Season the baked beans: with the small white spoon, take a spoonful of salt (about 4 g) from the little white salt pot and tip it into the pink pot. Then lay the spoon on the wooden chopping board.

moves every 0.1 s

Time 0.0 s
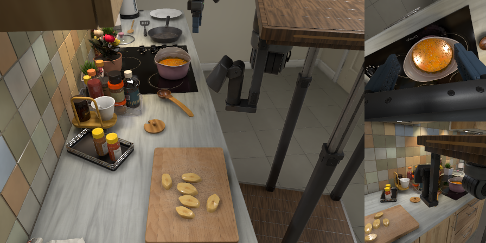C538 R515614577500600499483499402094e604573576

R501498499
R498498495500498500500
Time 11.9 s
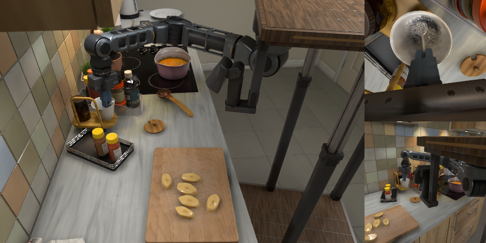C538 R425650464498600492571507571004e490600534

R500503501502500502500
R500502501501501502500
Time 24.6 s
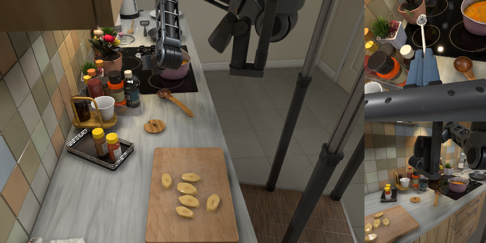C538 R463623501458547578590509543004e493543529

R521512545500511500500e515506530
R520512544499511500500e517505529
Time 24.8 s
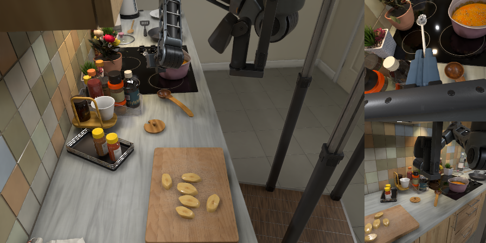C538 R467625511464547581593509536004e497544536

R519513545499510500500e519505529
R519513544500510500500e519506528
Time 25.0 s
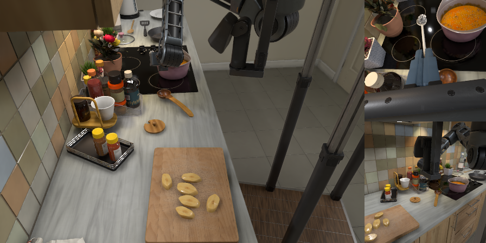C538 R471629521471547583595509528004e501545543

R519513544500510500500e520505527
R519513544500511500500e521505526
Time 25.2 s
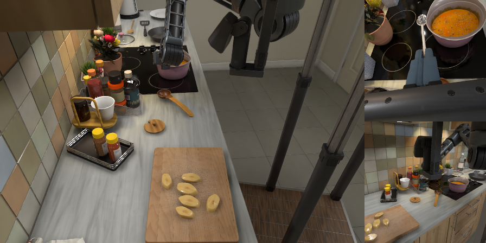C538 R475632531477547585597509521004e505546548

R518512542500510500500e521504524
R516511539500509500500e521504523
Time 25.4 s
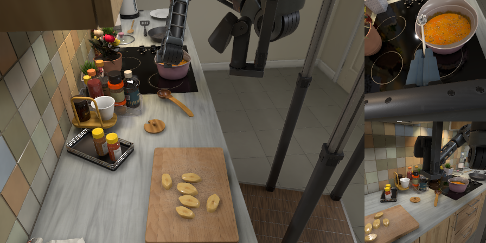C538 R479635540484547587599509513004e510547554

R514510534499508500500e518503517
R513508529499507500500e516503514
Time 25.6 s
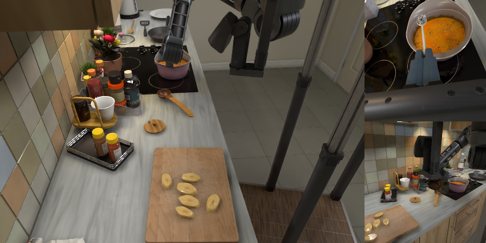C538 R482638548490548587599509507004e514548558

R510506524500505500500e517508517
R508504518500504500500e514510514
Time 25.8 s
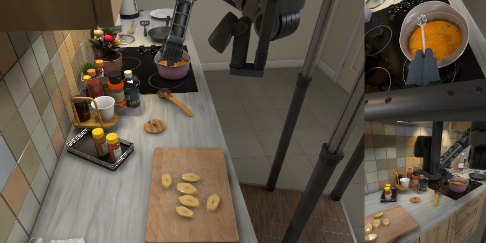C538 R484639554493548587600509503004e518549562

R506503512500503500500
R504501507500502500500
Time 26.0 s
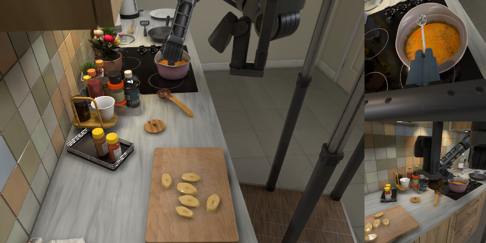C538 R485641557495548587600509500004e520550564

R503499503
hold
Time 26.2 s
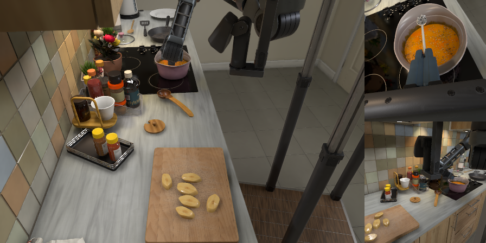C538 R485641558496548587600509499004e521550564

hold
hold
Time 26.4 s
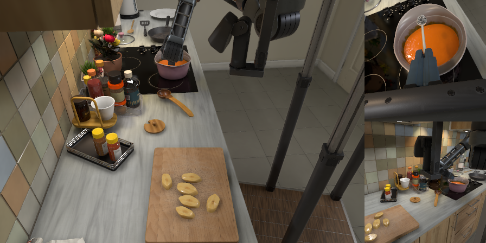C538 R485641558496548587600509499004e521550564

hold
hold
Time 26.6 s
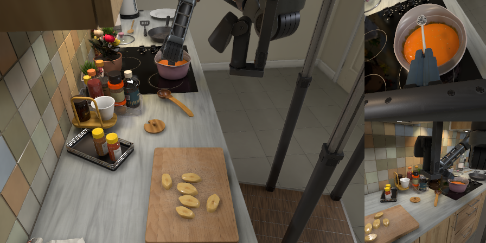C538 R485641558496548587600509499004e521550564

hold
R500499499
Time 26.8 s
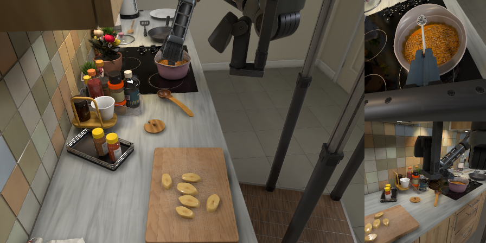C538 R485641558496548587600509499004e521550564

hold
hold
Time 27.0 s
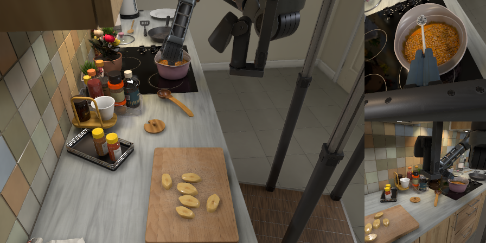C538 R485641557496548587600509499004e520551564

hold
R500498499501502504500
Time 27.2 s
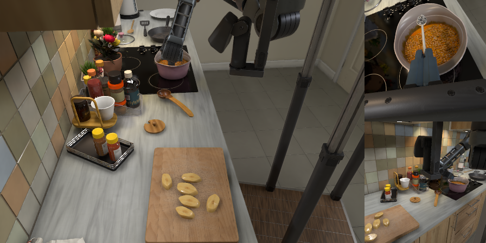C538 R485641557496548587600509499004e520551564

R498499499501505509500
R495500500501508515500
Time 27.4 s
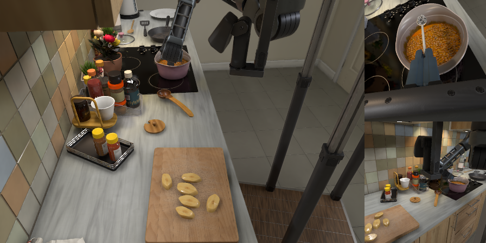C538 R484641557496548588599515496004e520552564

R493500501502511522500
R490498500503514529500e493509497
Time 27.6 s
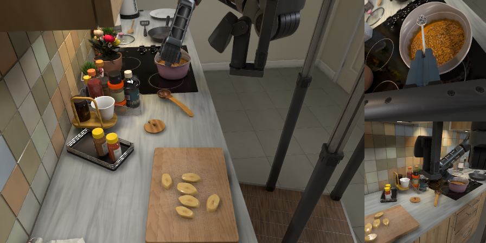C538 R483641558496546589594531488004e520556565

R489497501503517534500e491506495
R489495501503517537500e490502493
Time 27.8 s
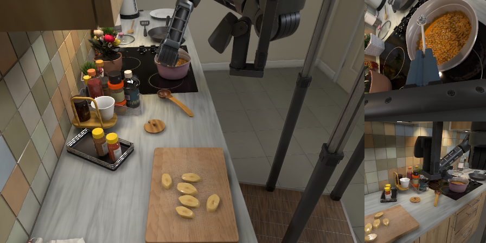C538 R480641558496543590582553478004e518557564

R491494503503517538500e492501494
R492493502503516539500e493498495
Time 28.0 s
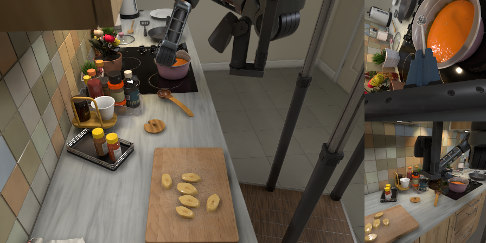C538 R478640558496540592560575470004e516557562

R495492503503516539500e493496494
R497490503503515539500e495496495
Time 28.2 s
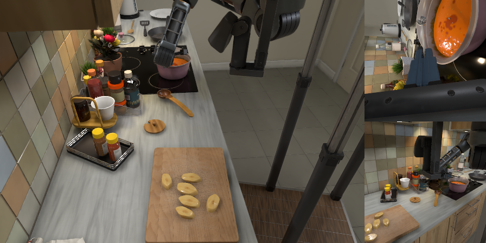C538 R476639559496536593531589467004e515556561

R499490503503514538500e495494494
R502490504503513539500e500497500
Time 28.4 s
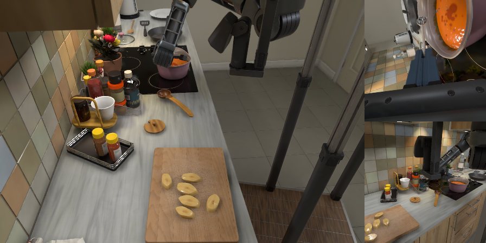C538 R476637560496533594501594467004e514555560

R504490503503513539500e500498500
R506490503502513540500e497493495
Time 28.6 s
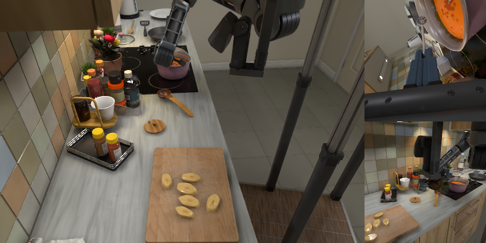C538 R476635561496530595470591470004e514555560

R508491501503512540500e494488492
R510492501503511540500e492488489
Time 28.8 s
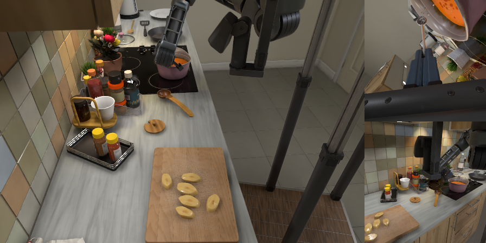C538 R478633561496527596442578476004e513552559

R511494500503510540500e492490490
R512495500502509539500e492492489
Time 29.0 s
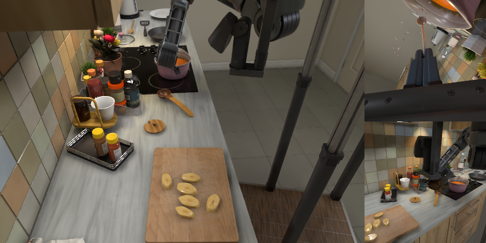C538 R480632562496523597420557483004e511550556

R513497499502508536500e492493490
R512499499502507531500e492496491
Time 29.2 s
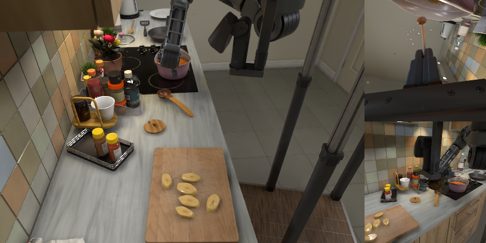C538 R483632562496520598407534489004e510548554

R510499499502505525500e492498491
R507499499501503517500e495499494
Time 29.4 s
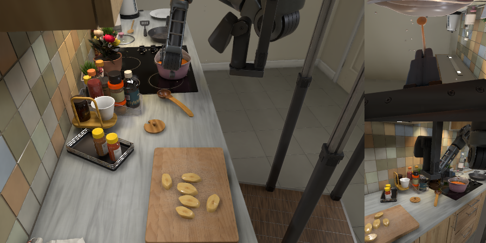C538 R485632562496518598401515493004e508548552

R504499499500502511500e497500496
R503499499
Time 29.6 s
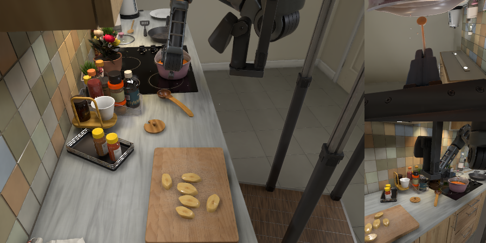C538 R485632561496517598400506494004e508547552

hold
hold
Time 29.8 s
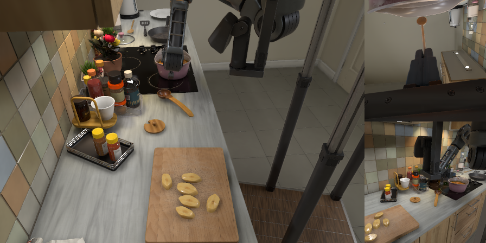C538 R486632561496518598400506495004e508547552

hold
hold
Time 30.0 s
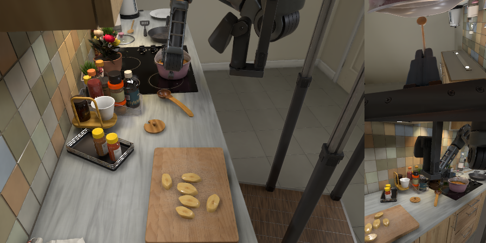C538 R486632561496518598400506495004e508547552

R501499500501500501500
hold
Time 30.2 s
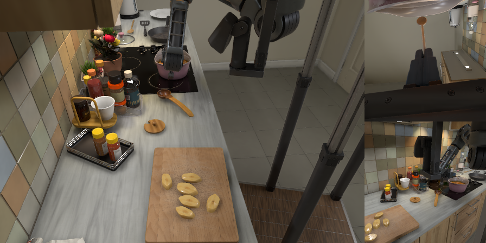C538 R486632561496517598400505495004e507548552

R501499500500500500500
hold
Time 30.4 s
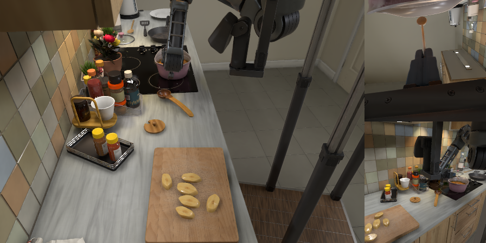C538 R486633561496517598400505495004e507548552

hold
hold
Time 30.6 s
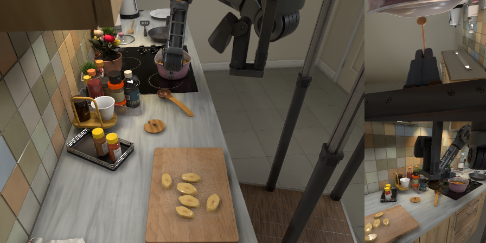C538 R486633561496517598400505495004e507548552

hold
hold
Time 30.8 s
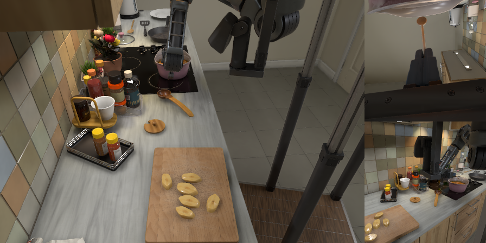C538 R486633561496517598400505495004e507548552

hold
hold
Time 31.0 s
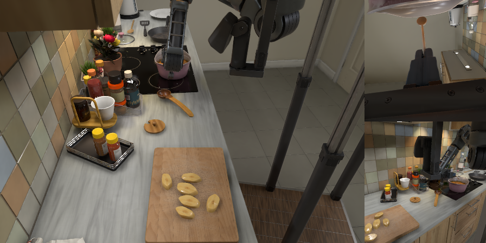C538 R486633561496517598400505495004e507548552

hold
hold
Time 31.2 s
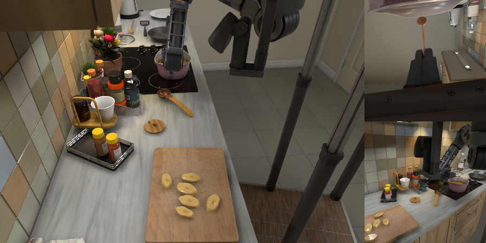C538 R486633561496517598400505495004e507548552

hold
hold
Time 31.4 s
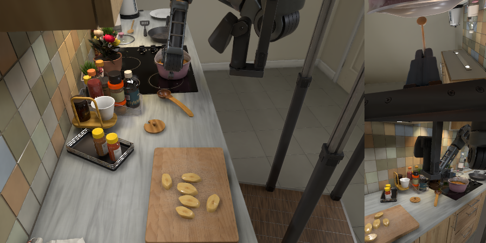C538 R486633561496517598400505495004e507548552

R500494494499499494500
R499488486499498487500
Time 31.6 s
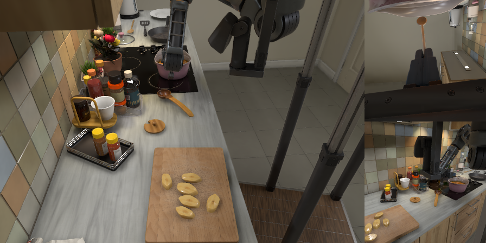C538 R485632561496518598401509494004e507547551

R498482476498496479500e492480482
R497479467497494471500e490474476
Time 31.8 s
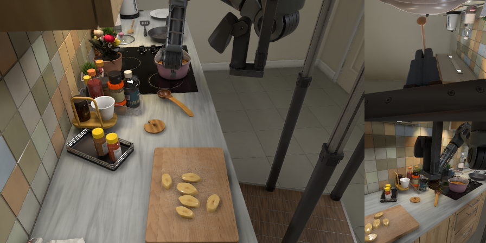C538 R485629556496520598403524491004e506543547

R496481456495492464500e487477471
R497487449495490458500e484483468
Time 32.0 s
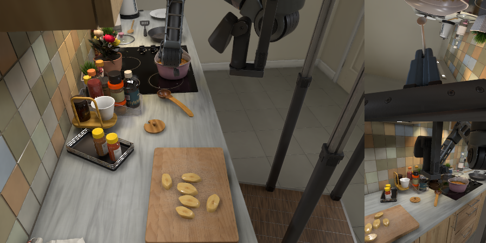C538 R484625546496525597414548484004e503537541

R499495443495487456500e480494466
R501503440495486456500e477504466
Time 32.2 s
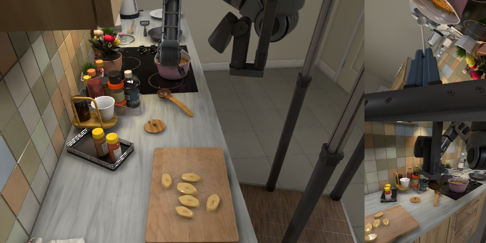C538 R483623534495530595436573474004e499535534

R504508439495486457500e476510465
R505510439494486458500e477515466
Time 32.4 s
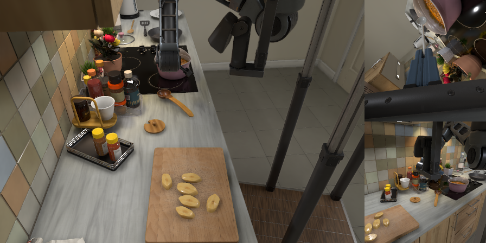C538 R484625521496535594466588466004e494537526

R503511440492492458500e479520470
R500511442490501457500e481524475
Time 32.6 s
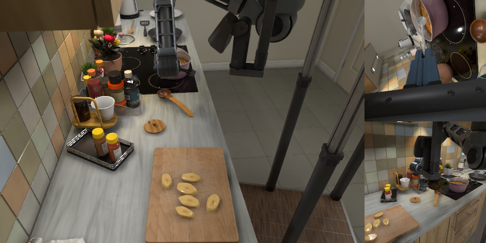C538 R485628507501541591497591459004e489541520

R498512444486507458500e484520472
R498512445481511460500e486522476
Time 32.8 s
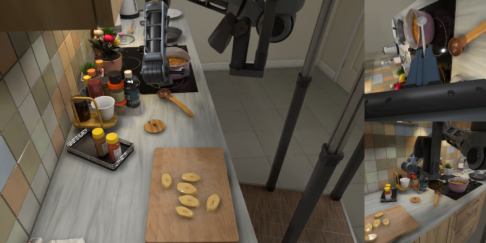C538 R484631495520546587524584451004e485546513

R500513443477512461500e487524477
R502514444474511463500e488529480
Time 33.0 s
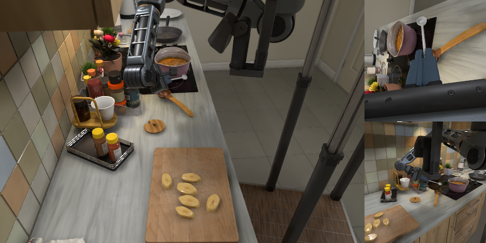C538 R484634482542550576541564435004e482551508

R504514443470511466500e490531483
R506514442468513470500e492538490
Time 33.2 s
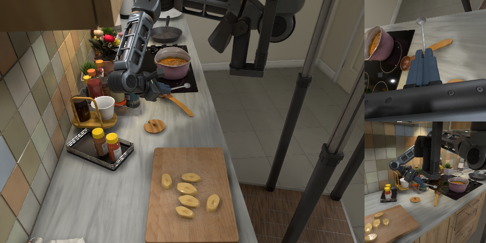C538 R485637470561552560548536420004e480558505

R507513444472520481500e496540503
R507514446479530490500
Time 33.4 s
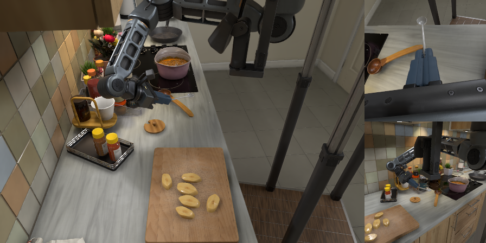C538 R486640457576551540541510409004e479566504

R509515449489540496500
R513516453496546499500e510536538
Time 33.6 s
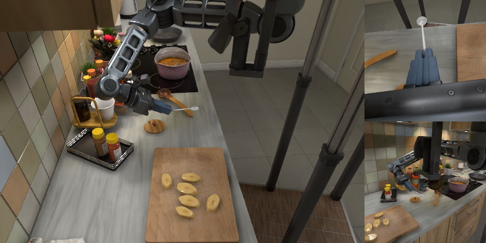C538 R488643445585551512514500401004e480573508

R519517454499549500500e519545553
R522518455500547500500e525544555
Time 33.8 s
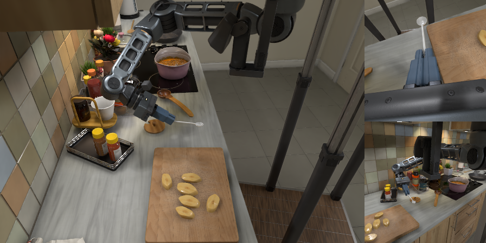C538 R491647435584551482479499402004e483582519

R521520460500537500500e521535538
R517522468500526500500e513524519
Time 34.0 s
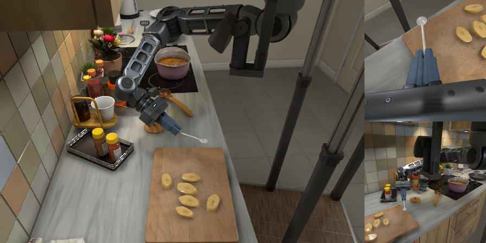C538 R496652426576550459453499412004e488590527

R511523476500514500500
R506522482
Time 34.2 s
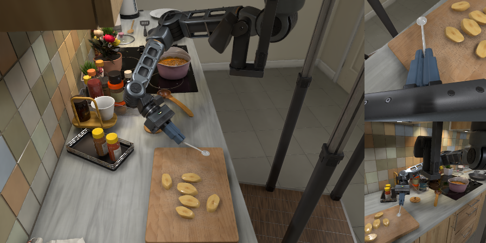C538 R498657420571550450443499418004e489594528

R504519487
R503514490
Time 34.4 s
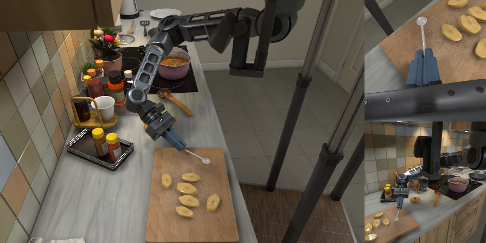C538 R499661417571550450442500418004e488597525

R502509493
R502505496
